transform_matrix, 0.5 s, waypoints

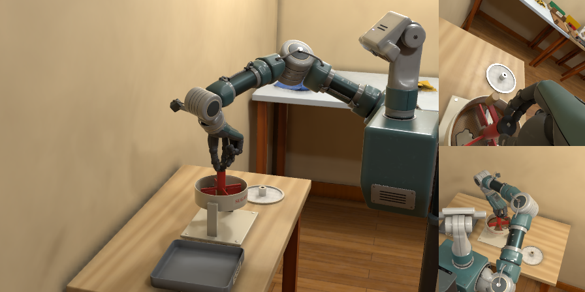R 493 75 189, 1 1 -100, -18 -98 -1, 24, tips 15 27 125, 23 67 125, 6 67 125, -10 41 66, -21 39 59. Base. Camera -152 1510 826, 39 -85 -35, -91 -41 0
matrix: 0.983 -0.182 0.005 0.493 -0.182 -0.983 0.006 0.075 0.004 -0.007 -1.000 0.189; gripper: 0.024; thumb: 0.015 0.027 0.125; index: 0.023 0.067 0.125; middle: 0.006 0.067 0.125; ring: -0.010 0.041 0.066; little: -0.021 0.039 0.059
base: 0.000 0.000 0.000

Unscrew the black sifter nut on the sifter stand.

matrix: 0.747 0.665 0.000 0.493 0.665 -0.747 0.007 0.074 0.005 -0.005 -1.000 0.189; gripper: 0.007; thumb: 0.017 0.045 0.119; index: 0.023 0.057 0.122; middle: 0.006 0.059 0.123; ring: -0.010 0.040 0.060; little: -0.020 0.039 0.054
